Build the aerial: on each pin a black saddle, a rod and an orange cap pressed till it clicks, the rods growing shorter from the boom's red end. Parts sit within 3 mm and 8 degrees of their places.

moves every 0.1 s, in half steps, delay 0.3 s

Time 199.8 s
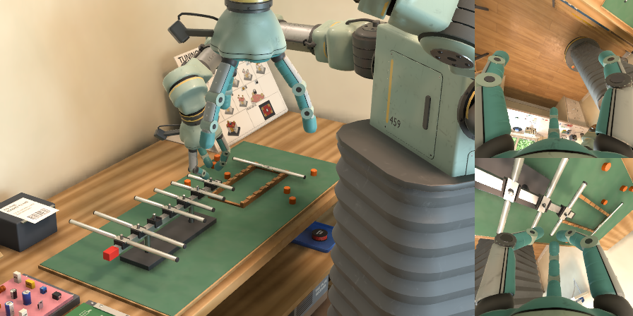C524 R490687665522592532552461576020t500473647i512507646m489507647e511618706 L506594493500600500462500592142t500582647i571459647m429459647e573559482

R591500637
R590504635497498502500e657480568
R590512635e658482556
R589522633498498501500
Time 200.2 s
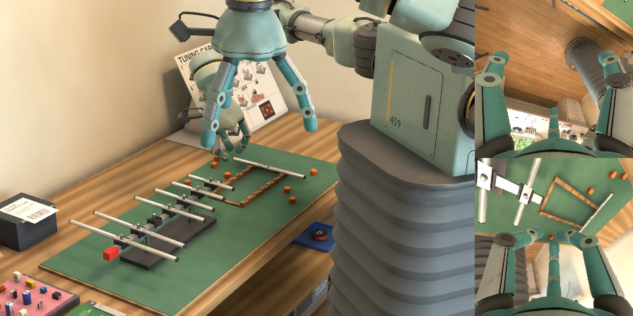C524 R502685685521593531551463577020t500473647i512507646m489507647e531615721 L506594493500600500462500592142t500582647i571459647m429459647e573559482

R587538632498498501500
R584554627499498503500
R578576616498498504500e605500511
R570592603e579514506
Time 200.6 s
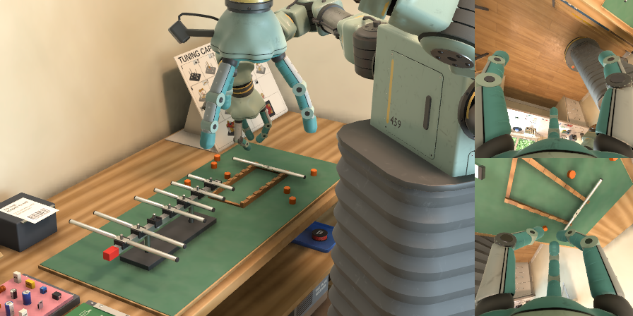C524 R515687705520593530551464578020t500473647i512507646m489507647e556612731 L506595493500600500462500592142t500582647i571459647m429459647e572559482

R555598582497498502500e550526502 Le495500503
R542592561e526526500
R527572537e504522500
R516552518e491510501
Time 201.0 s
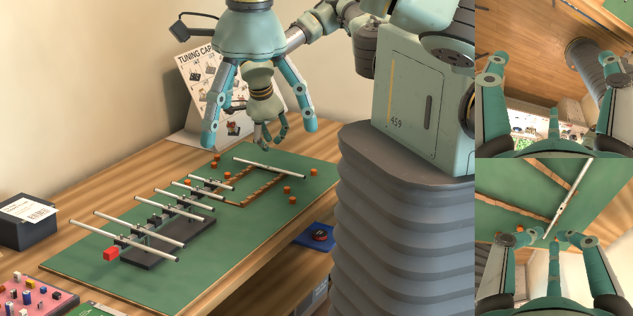C524 R526697723518594529551466579020t500473647i512507646m489507647e573611733 L506594493500600500462500592142t500582647i571459647m429459647e572559482

R509530506e484500500
R503516501e481494500
Re488496500
hold
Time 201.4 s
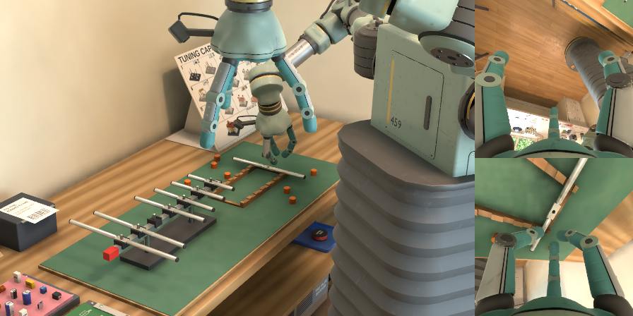C524 R531710731518594528550467580020t500473647i512507646m489507647e576614733 L506594493500600500462500592142t500582647i571459647m429459647e572559483

hold
hold
hold
Ri497498500m503498500
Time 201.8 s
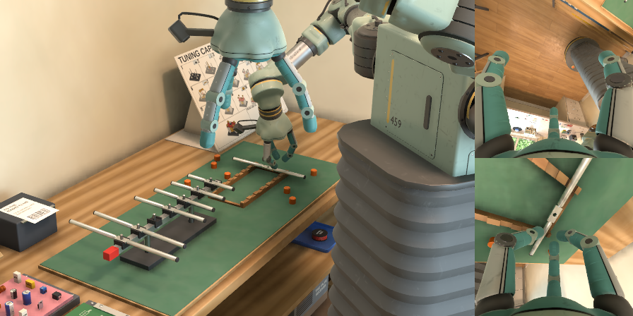C524 R532712731518594528550467580020t500473647i512507646m489507647e574614733 L506594493500600500462500592142t500582647i571459647m429459647e572559482

hold
hold
hold
hold
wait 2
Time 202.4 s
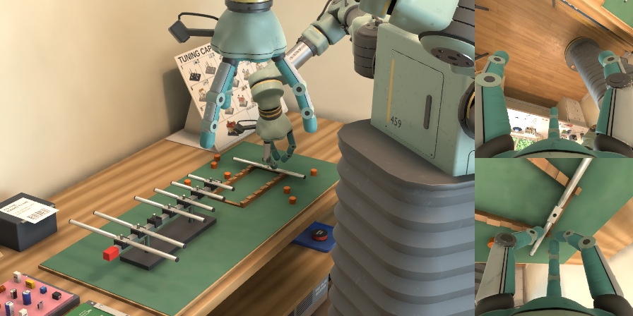C524 R531712731518594528550467580016t500473647i509505646m491505647e574614733 L506594493500600500462500592142t500582647i571459647m429459647e572559482

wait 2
R504508500e488498500
R505516501499498503500e481496500
R505526501e476496498
R505530501e470498497
R502524499500500500500e468500498
R501518497e471498499
Re478498499
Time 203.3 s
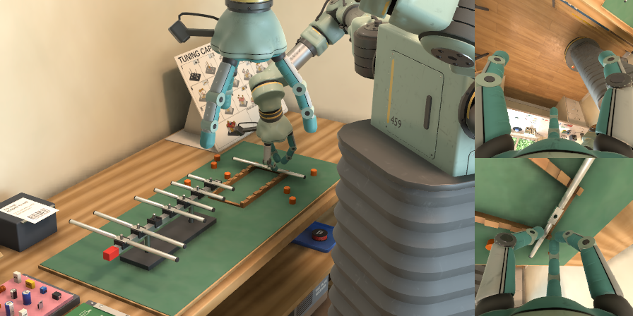C524 R532715732517594528550467580016t500473647i509505646m492505647e573613733 L506594493500600500462500592142t500582647i571459647m429459647e572559483

hold
hold
hold
Rt500503501i498499500m501499500
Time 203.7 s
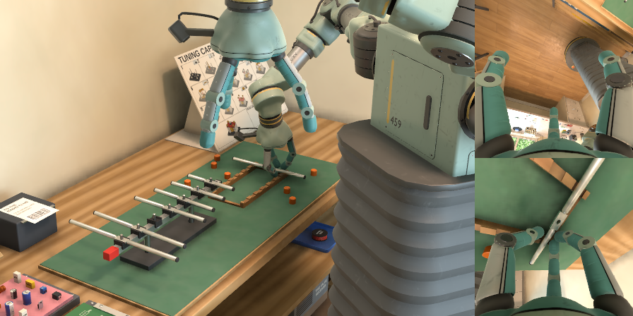C524 R532718732517595528550467580016t500473647i509505646m492505647e569613733 L506594493500600500462500592142t500582647i571459647m429459647e572559483

hold
Rt500503501
Rt500504501m501499500
Rt500504501
Rt500505500
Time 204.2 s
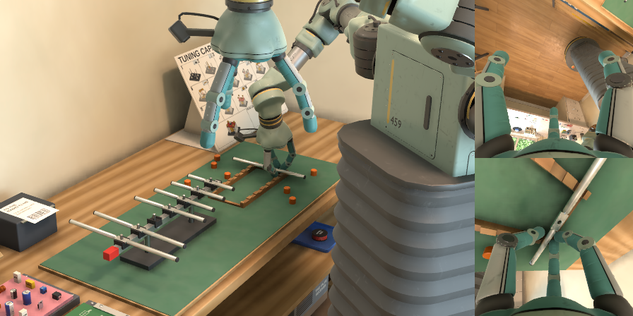C524 R532718732517594528550467580013t500475647i508504646m492505647e568613733 L506594493500600500462500592142t500582647i571459647m429459647e572559483

Rt500507499
Rt500508498
Rt500508497i499499500m501499499
Rt500510496
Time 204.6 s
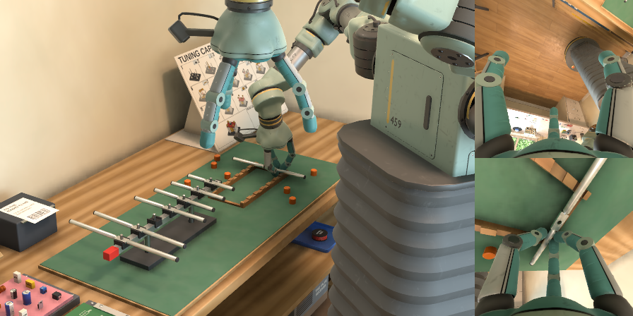C524 R532718732517594528550467580010t500479648i507504646m492504647e568613733 L506594493500600500462500592142t500582647i571459647m429459647e572559483

Rt500511495i499497500m502496498
Rt500511495i498495499m503494497
Rt500511495i499493499m503492497
Ri498493498
